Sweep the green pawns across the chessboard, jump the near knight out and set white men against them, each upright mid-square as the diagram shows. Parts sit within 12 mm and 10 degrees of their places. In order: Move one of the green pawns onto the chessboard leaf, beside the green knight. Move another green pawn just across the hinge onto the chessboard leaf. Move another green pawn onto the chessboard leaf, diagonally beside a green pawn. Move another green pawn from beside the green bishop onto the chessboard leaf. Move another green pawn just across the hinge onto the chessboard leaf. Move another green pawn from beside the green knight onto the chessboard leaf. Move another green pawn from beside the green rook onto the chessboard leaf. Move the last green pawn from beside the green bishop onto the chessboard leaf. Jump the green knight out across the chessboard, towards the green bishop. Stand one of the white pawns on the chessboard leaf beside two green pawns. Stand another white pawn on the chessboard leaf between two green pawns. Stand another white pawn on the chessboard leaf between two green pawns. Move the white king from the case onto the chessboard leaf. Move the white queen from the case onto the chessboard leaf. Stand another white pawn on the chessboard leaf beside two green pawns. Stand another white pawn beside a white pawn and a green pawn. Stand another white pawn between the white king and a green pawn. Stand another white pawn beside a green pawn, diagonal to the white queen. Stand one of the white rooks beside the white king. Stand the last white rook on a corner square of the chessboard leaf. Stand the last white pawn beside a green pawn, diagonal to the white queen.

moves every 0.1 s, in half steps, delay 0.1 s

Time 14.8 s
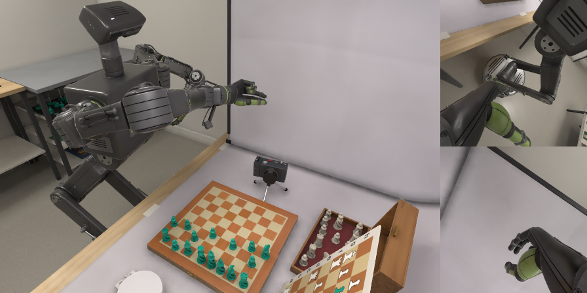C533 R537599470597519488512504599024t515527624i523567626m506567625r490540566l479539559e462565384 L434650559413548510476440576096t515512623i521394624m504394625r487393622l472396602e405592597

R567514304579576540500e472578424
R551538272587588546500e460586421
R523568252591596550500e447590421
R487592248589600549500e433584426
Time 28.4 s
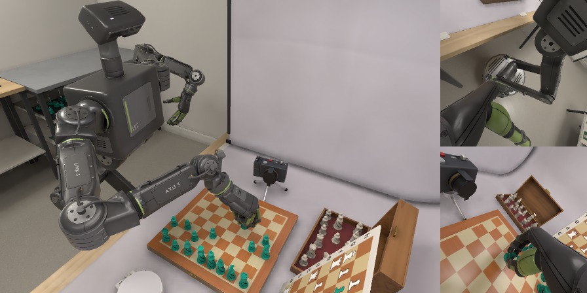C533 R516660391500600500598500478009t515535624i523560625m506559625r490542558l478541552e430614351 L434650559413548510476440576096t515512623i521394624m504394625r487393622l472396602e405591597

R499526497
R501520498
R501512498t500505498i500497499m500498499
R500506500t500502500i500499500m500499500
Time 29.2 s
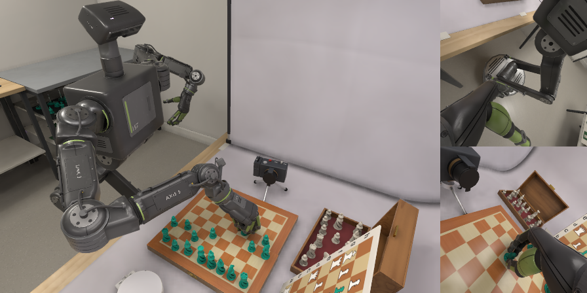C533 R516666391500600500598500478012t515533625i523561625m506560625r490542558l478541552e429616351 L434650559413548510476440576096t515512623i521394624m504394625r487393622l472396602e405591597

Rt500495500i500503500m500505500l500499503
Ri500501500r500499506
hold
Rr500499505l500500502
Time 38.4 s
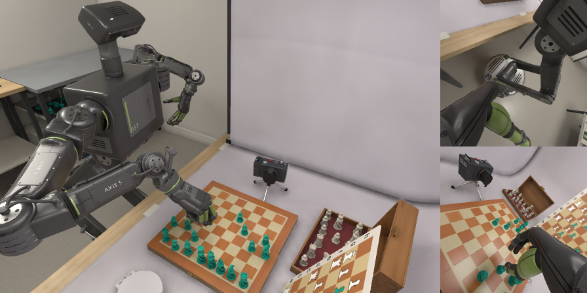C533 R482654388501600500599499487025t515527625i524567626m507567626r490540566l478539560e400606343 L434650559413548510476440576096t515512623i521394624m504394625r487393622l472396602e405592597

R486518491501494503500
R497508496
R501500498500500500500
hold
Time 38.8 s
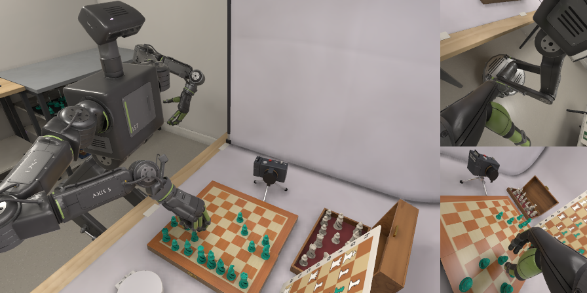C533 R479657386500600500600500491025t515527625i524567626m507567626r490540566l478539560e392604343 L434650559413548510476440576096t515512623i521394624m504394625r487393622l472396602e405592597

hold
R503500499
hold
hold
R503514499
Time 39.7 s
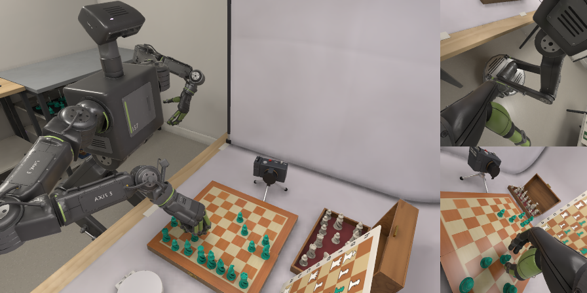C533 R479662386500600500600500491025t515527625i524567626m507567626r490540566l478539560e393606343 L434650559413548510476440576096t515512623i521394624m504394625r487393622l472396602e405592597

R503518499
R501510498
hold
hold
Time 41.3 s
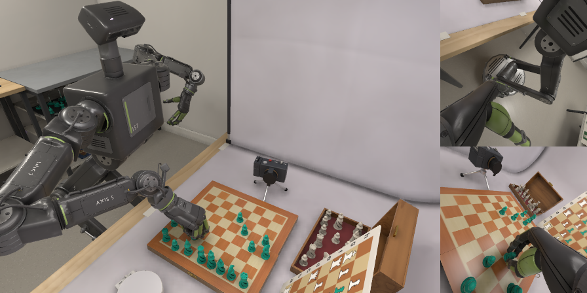C533 R479664386500600500600500491009t515535624i524560626m506558625r491540563l479539556e393607343 L434650559413548510476440576096t515512623i521394624m504394625r487393622l472396602e405592597

R539454525502518501500r499501498e566508501
R558460536500528500500t501506499l500501498e601518506
R569476542500532500500r500501498
R572492545500534500500r500501498
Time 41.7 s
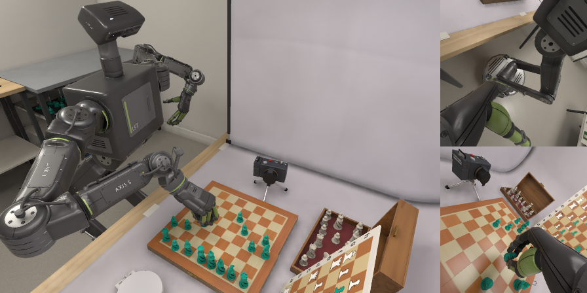C533 R488655392500600500597500475009t515535624i524559626m506558625r490541560l478541554e405608343 L434650559413548510476440576096t515512623i521394624m504394625r487393622l472396602e405592597

R566504543500534500500t501506498i499495499
R549518532500526500500r500501499l500500499
R531528519500516500500i499495498r500501499
R514522507
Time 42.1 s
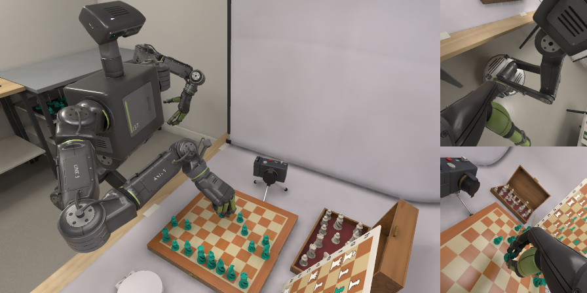C533 R500657400500600500589500455009t515535624i524559626m506558625r490542558l478541553e428615351 L434650559413548510476440576096t515512623i521394624m504394625r487393622l472396602e405592597

hold
hold
hold
R501512498
R501524498
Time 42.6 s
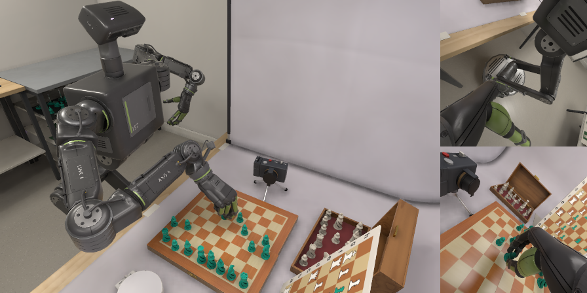C533 R501659401500600500589500454009t514535624i524559625m506558625r490543558l478541553e431617352 L434650559413548510476440576096t515512623i521394624m504394625r487393622l472396602e405592597

R501528498
R501524498
R501518498
R500512500t500505499i500497499
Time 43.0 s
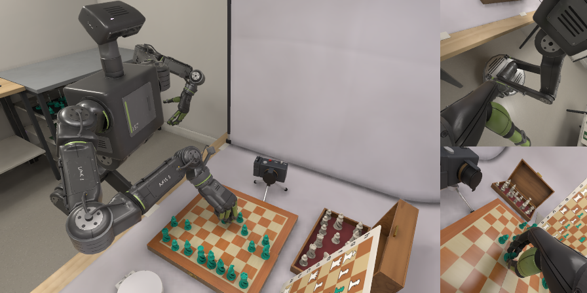C533 R501664401500600500589500454009t514535624i524559625m506558625r490543558l478541553e430620353 L434650559413548510476440576096t515512623i521394624m504394625r487393622l472396602e405592597

Rt500502500i500499500m500499500
Rt500499500i500501500m500501500
Rt500497500i500503500m500503500
Rt500495500i500505500m500506500
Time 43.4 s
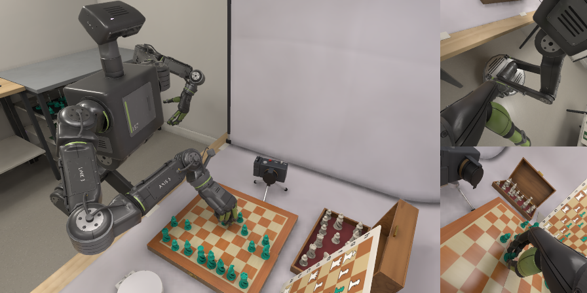C533 R501666401500600500589500454010t514534625i524560626m506558625r490543558l478541553e429621353 L434650559413548510476440576096t515512623i521394624m504394625r487393622l472396602e405592597

Rt501494500i500507500m500508500r500498503l500500502
Ri500505500m500505501r500498504
Ri500502500r500499502l501499505
Rr500500502
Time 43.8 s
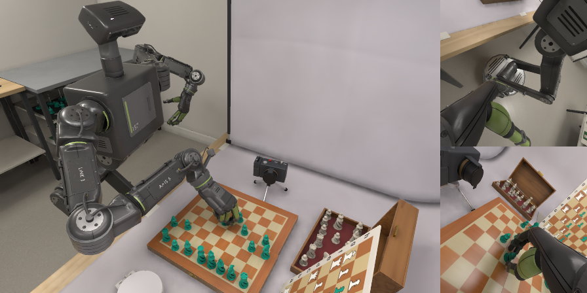C533 R501666401500600500589500454023t515528624i524567625m506566625r490541561l478541554e429621353 L434650559413548510476440576096t515512623i521394624m504394625r487393622l472396602e405592597

R501500498r500500502l501499504
Rl500500502
Rr500500502l500500501
R501500498r500500502l500500501
R501496498r500500502
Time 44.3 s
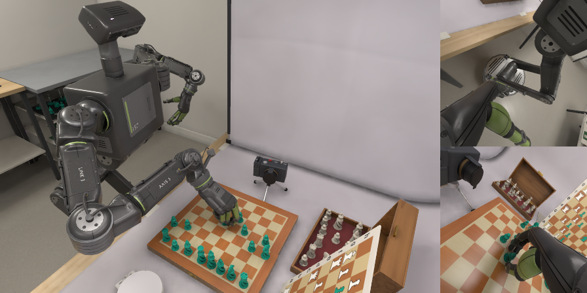C533 R501666401500600500589500454024t515527624i524567625m506566626r490541564l479539559e429621353 L434650559413548510476440576096t515512623i521394624m504394625r487393622l472396602e405592597

R498474499500498500500e504482495
R496452498500494500500
R488452497500482500500
R478462496500470500500
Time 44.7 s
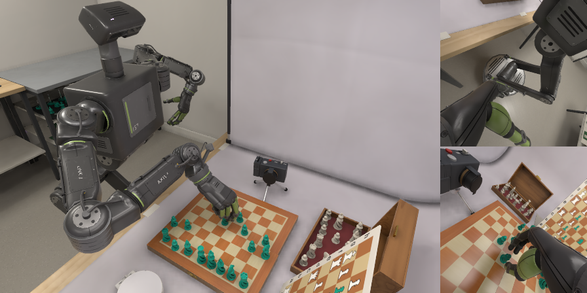C533 R501660401501600500590499457024t515527624i524567625m506566626r490541565l479539560e430617352 L434650559413548510476440576096t515512623i521394624m504394625r487393622l472396602e405592597

R472474493500466500500
R472482493500466500500m501500500
R474486494500464500500
R474488494500464500500
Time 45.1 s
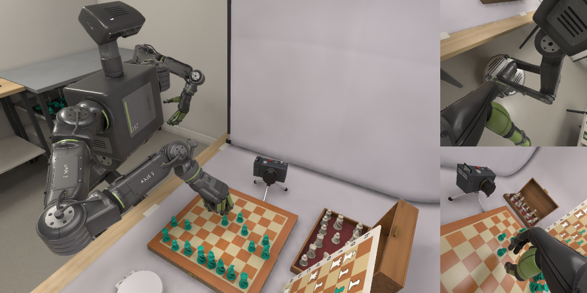C533 R495654400501600500598499481024t515527624i524567625m506566626r490541565l479539560e421613347 L434650559413548510476440576096t515512623i521394624m504394625r487393622l472396602e405592597

R474490494500464500500
R474494494502466501500
R474494494502466501500
R474496494499464502500
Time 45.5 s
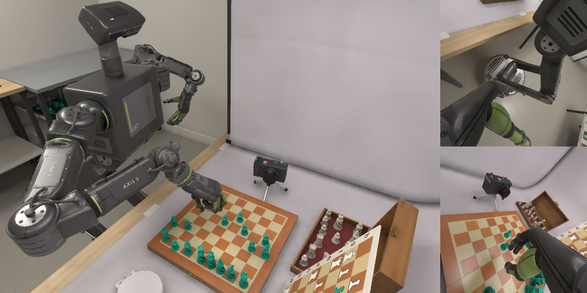C533 R489653399500600500600499507024t515527624i524567625m507566626r490541565l479539560e410609344 L434650559413548510476440576096t515512623i521394624m504394625r487393622l472396602e405592597

R474498494499464502500
R477498493500464500500
R477498493500464500500
R474500494500464500500
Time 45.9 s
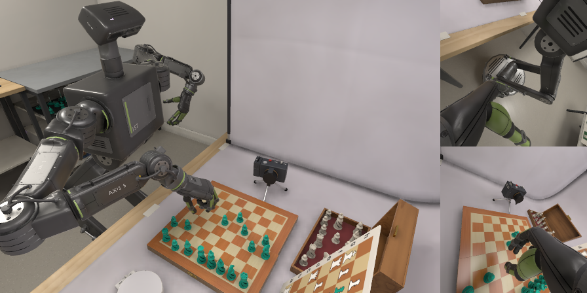C533 R483652398500600500594500534024t515527624i524567625m507566626r490541565l479539560e401605343 L434650559413548510476440576096t515512623i521394624m504394625r487393622l472396602e405592597

R474502494499466502500
R475504492499466502500
R477506493500464500500
R476510495500464500500
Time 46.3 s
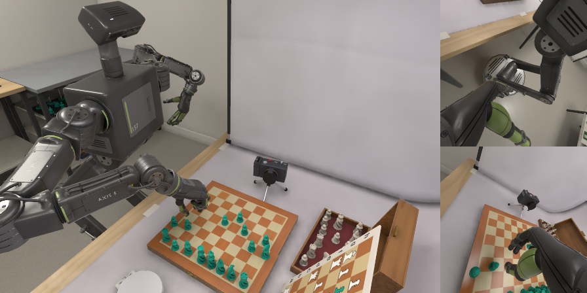C533 R477652397500600500582500557024t515527624i524567625m507566626r490541565l479539560e395603342 L434650559413548510476440576096t515512623i521394624m504394625r487393622l472396602e405592597

R479518497502468501500
R485524495502474501500
R491516496500486500500
R496506498
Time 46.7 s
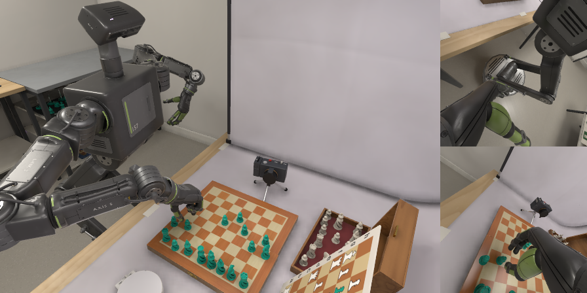C533 R473656396500600501568499573024t515527624i524567625m507566626r490541565l479539560e392603343 L434650559413548510476440576096t515512623i521394624m504394625r487393622l472396602e405592597

hold
hold
hold
R502514501
R502528501
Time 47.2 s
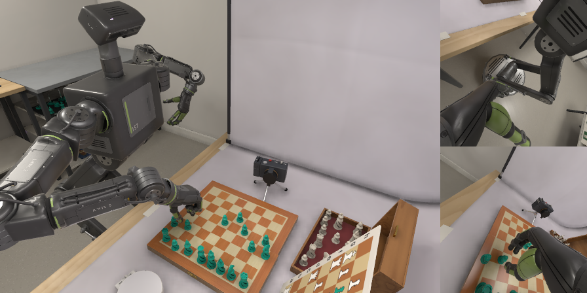C533 R473656396500600500568500574024t515527624i524567625m507566626r490541565l479539560e391603343 L434650559413548510476440576096t515512623i521394624m504394625r487393622l472396602e405592597

R502536501499500502500e507500499
R503534499e507500499
R503526499e500508500
R500520500e497510501
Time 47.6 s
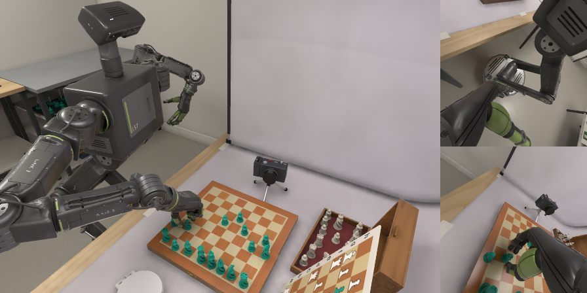C533 R473663396500600500568500573024t515527624i524567625m507566626r490541565l479539560e393604343 L434650559413548510476440576096t515512623i521394624m504394625r487393622l472396602e405592597

R501510498e500500500
Re498500499
hold
Rt500505500i500495500m500494500
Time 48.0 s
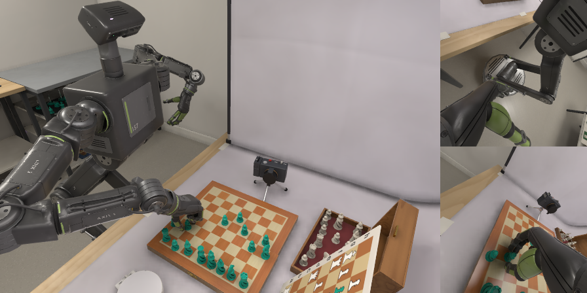C533 R473666396500600500568500574024t515527624i524567625m507566626r490541565l479539560e393605343 L434650559413548510476440576096t515512623i521394624m504394625r487393622l472396602e405592597

hold
Rt500505500i500494500m500494500
Rt500505500i500494500m500494500
Rt500504500i500494500m500494500
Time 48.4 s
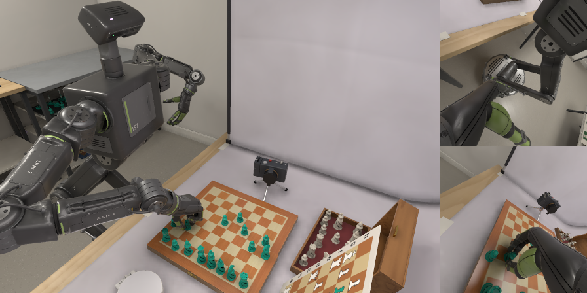C533 R473666396500600500568500573014t515532624i524562626m507561626r490541565l479539560e393605343 L434650559413548510476440576096t515512623i521394624m504394625r487393622l472396602e405592597

Rt500500499i500494500m500498500
Rt500504498i499498499m499497498
Rt501510497i499498498m499496497r500500498l500500498
R502498501t501509498i499499499m500497498r500500497
